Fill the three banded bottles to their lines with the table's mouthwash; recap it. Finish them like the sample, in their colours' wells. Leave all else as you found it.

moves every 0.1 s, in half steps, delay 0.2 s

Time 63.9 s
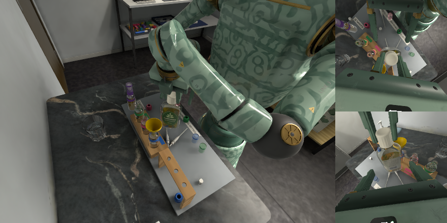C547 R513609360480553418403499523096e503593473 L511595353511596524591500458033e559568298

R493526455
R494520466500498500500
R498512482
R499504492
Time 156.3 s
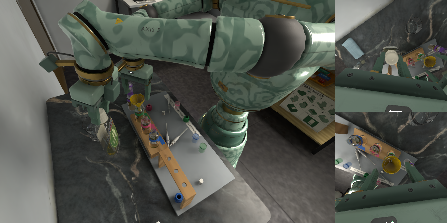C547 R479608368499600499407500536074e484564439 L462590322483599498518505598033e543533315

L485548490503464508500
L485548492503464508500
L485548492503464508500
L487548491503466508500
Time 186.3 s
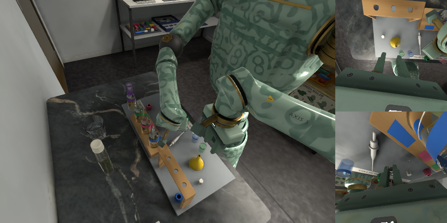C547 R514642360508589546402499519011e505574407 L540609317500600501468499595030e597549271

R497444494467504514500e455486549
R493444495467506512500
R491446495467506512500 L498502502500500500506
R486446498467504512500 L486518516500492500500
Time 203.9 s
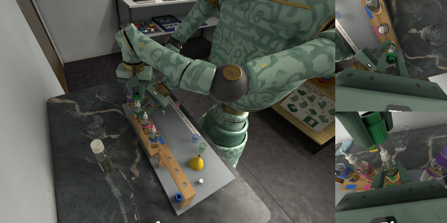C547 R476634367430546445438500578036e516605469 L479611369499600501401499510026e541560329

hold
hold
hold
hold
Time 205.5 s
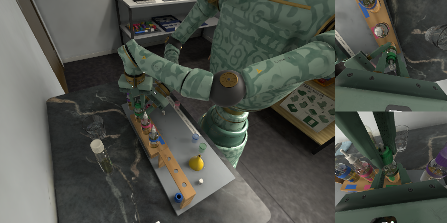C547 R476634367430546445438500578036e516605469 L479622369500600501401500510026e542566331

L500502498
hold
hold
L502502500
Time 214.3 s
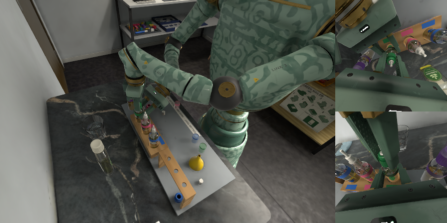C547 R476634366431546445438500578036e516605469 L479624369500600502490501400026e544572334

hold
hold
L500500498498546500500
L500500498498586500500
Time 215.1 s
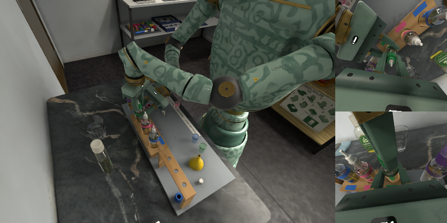C547 R476634367429546446439499579036e516605468 L479624369499600501453501412026e544572334

hold
hold
hold
R502498500500496500518 L500500500500504498515
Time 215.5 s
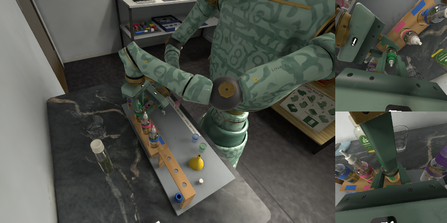C547 R476634367430546446439499579036e516605468 L479624369499600501452501412026e544572334

hold
L502500500500504500500
L502500500
L502498500500498500500
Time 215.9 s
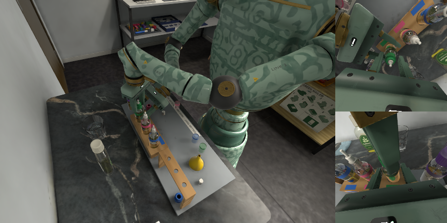C547 R476634367430547446438499579054e516605469 L479624369500600501451501413041e544572335

R500500500 L500480502500488500500
L500460502500474500500
L500450500498468500500
L500452500500466500500
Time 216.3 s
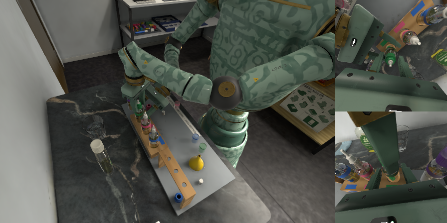C547 R476634366430546445438499578054e516605469 L479621369500600501456501410041e543571334

L500470500500442500500
R504498502 L502490500500414500500e495484491
R518488514 L502498500500400500500
R533478528 L500498500500398500500
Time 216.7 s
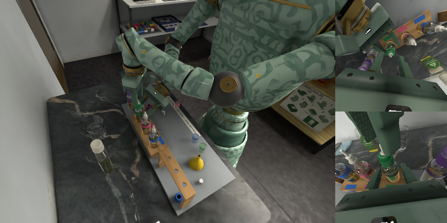C547 R476634367430546445438499578054e516605469 L479613369500600500492500400041e542567332

R534478536 L500498502500398500500
R524488537502500498500 L502500502500396500500
R514500531511500489500 L502500500500396500500
R507508523520498482500e482488504 L500498500500398500500
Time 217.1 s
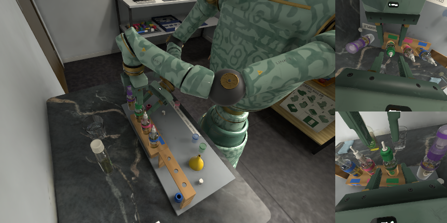C547 R482630373431547445438499578054e519604476 L480613369500600501563501422041e542565331

R506512519526496477500e475486495 L500498500500398500500
R504512520527496475500 L500500500500396500500
R504512518527496475500 L500498500500396500500
R504512518525496475500 L502498500500398500500
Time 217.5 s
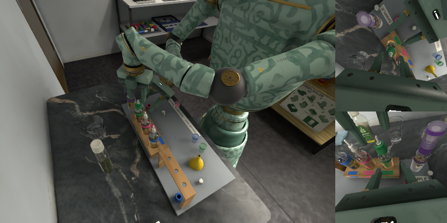C547 R484632378440564452436497577054e515602476 L479613369500600500599500488041e541563330

R504514518525496473500 L502498500500398500500
R502512518525496473500 L504498498500402500500
R504512520525496473500 L519492488500436500500
R504512520525496475491 L539486473500476500500
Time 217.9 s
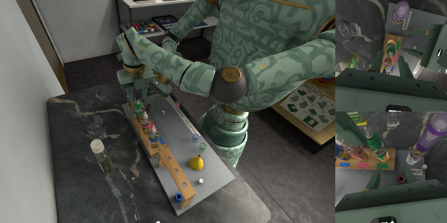C547 R485635382455582464433495574054e511600472 L480613369500600500580500560041e541560329

R504510518525494475500 L559482457
R504510518525494473500 L574482445
R506510519525496471500 L582486442
R506510519525496473500 L584492442
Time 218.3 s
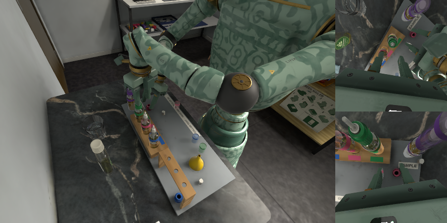C547 R485638386473594479429495570045e506598468 L489611362499600500566501575041e547560313

R504508520523494473500 L584496440
R504508520521494473500 L584498440
R504504514514496482500 L584498440
L584500440
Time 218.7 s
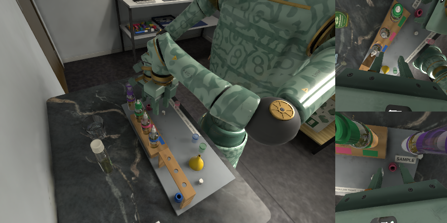C547 R486640390494600495426499567045e502594462 L506609349499600500566501575041e559559295

L584500440e580504441
L582500442
L569500452
L552498464
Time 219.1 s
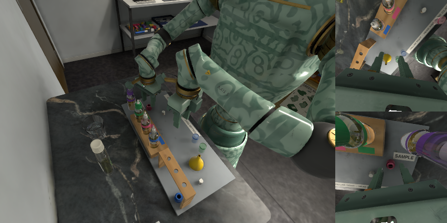C547 R486640391499600500425500566045e501594462 L524609336499600500566500575041e576559281

L530498480
L511500493
hold
hold
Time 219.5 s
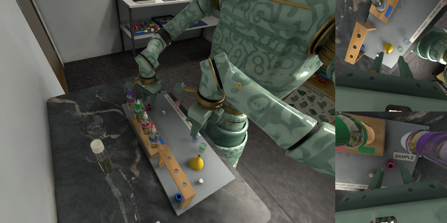C547 R486640391499600500425500566045e501594462 L533609330499600500567500575041e584559277

L500498500
hold
hold
hold
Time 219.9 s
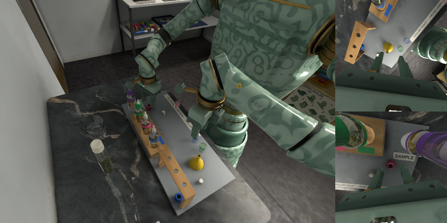C547 R486640391499600500425500566045e501594462 L533609330500600500567500575041e584559277

hold
hold
hold
hold
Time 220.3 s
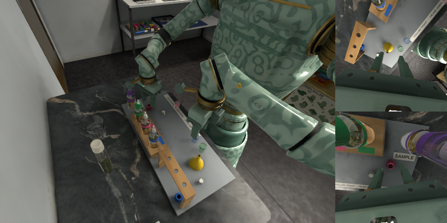C547 R486640391499600500425500566045e501594462 L533609330500600500567500575041e584559277

hold
hold
hold
hold
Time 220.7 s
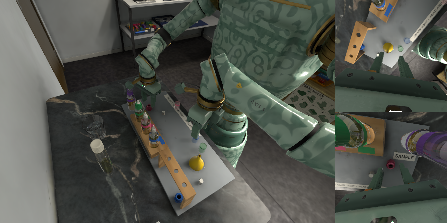C547 R486640391499600500425500566045e501594462 L533609330500600500567500575041e583559277

hold
hold
hold
R500502500
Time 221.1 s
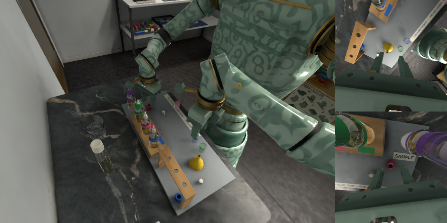C547 R486640391499600500425500566045e501594462 L533609330500600500567500575041e583559277

R502518500
R504534500
R502536500
R500530500
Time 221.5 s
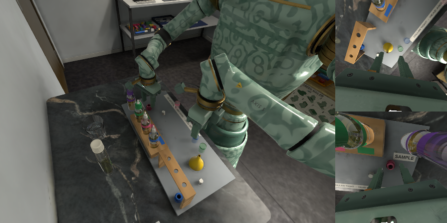C547 R486643391499600500425500566045e503595462 L533609330500600500567500575041e583559277

R502518500500500500500
R502508500
hold
R500500500
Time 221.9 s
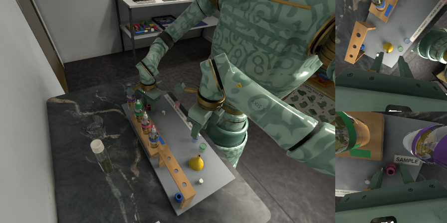C547 R487649391499600500425500566045e504597461 L533609330500600500567500575041e583559277

R500500500500500500473
hold
hold
hold
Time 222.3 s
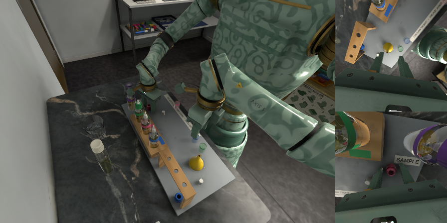C547 R486649391499600500425500566027e504597461 L533609330500600500567500575041e583559277

R500494500 L498500502500498502513
R500470500500498500491 L487508510497488510500
R500442502500496500500 L474518517494478521500
R500416502500488500500 L468520522493474527500
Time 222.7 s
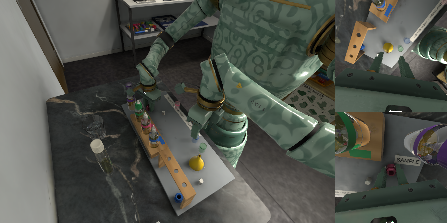C547 R486648391499600500425500566025e503596461 L532609330498600500565501576054e583559278

R502402500500480500500 L469520524495474527500
R502394496502476500500 L469520524497474529500
R501396490502476498500 L467520524497474529500
R500408464502474498500 L466518522497476529500
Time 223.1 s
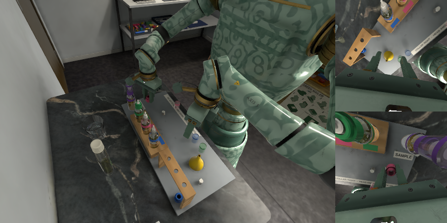C547 R487630391499600499418499557025e495586461 L525614335481598494548515586054e580565281

R501426436500474498500e472456429 L468518522499476530500e495544523
R502456411500476500500e491478406 L468520522501476530500
R503482399500476500500e508494396 L468520522502476532500
R502494395500476500500e522502393 L469518524504476532500
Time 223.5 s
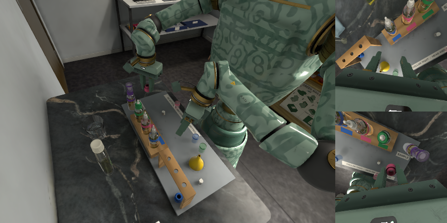C547 R487612381500600500409500541025e488576448 L518618340462592488527523593054e578574286

R502498397498476502500 L469516524504478532500
R502500413498480502500 L468518522506478532500
R500500434498478502500 L470518524506480532500
R500500464496450500500 L471516526508480531500
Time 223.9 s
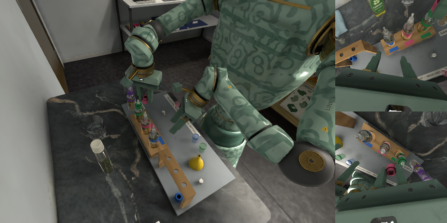C547 R487611359500600501403500524025e493575426 L511622345444581482504524597054e578583292

R501502490498416500500e507504491 L469516524508482533500
R500502500498400500500e502504502 L469518524508482533500
R500500500500396500500e498498502 L468518522510484533500
R500500500500396500500 L468518520512484533500
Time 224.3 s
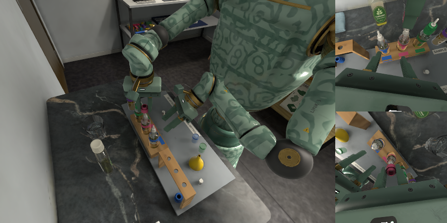C547 R487611352500600500402500479025e496576421 L504626350430568478485516597054e578591300

R500498502500398500500e500500502 L468516516510486533500
R502498502500398500500 L463520514507490527500
R500498500498396500500e498498502 L457526511506494519500
R500500500500396500500 L452530500
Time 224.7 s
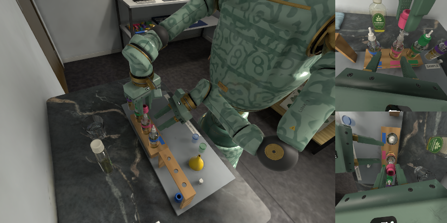C547 R487611352500600500444500417025e496576421 L497630354418552474471503596054e577596306

R500500500500396500500e498500500 L450528490e471488509
R502500500500396500500 L466520488500500500500e478486504
R500498502498396500500e500502502 L485510492500500500476
R502498502500396500500
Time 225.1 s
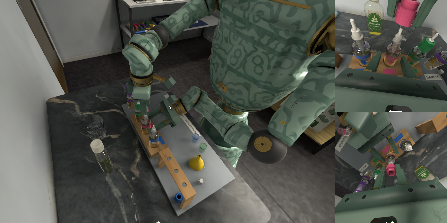C547 R487611352500600500519500402025e496576421 L486636354416547473469499595054e572595310

R500500500500396500500e496496500 L500500500
R500500500500396500500
R500500502500396500500e496498502
R502498500500396500500 L500500500500500500492
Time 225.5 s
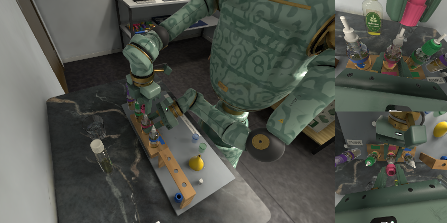C547 R487611352500600500582500443025e496576421 L486636353416547473469499595036e572595310

R500498500500396500500e500498500
R500500500500396500500
R500500500500404500500
R502500500500438500500
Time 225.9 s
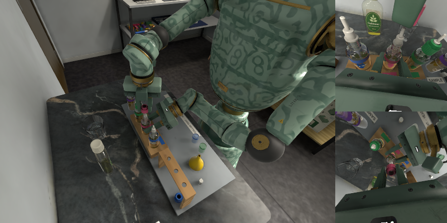C547 R487611352499600500599501517025e496576421 L485636353416547473469499595036e572594310

hold
hold
hold
hold
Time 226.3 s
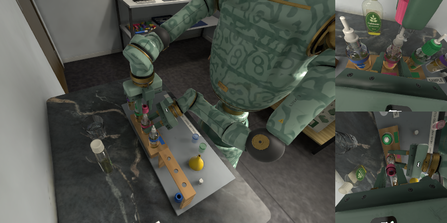C547 R487611352499600500586501552025e497578421 L485636353416547473469499595036e572594310

hold
hold
hold
hold
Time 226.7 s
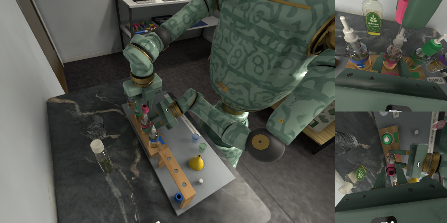C547 R487611352499600500586501551025e497578421 L485636353416547473469499595036e572595310

hold
hold
hold
R500498502500498500500
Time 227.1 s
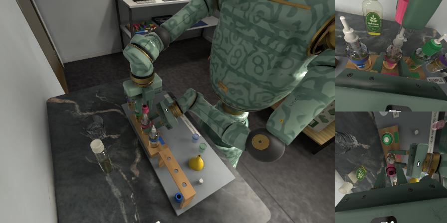C547 R487611352499600500586501551025e497578421 L485636353416547473469499595036e572595310

hold
hold
hold
hold
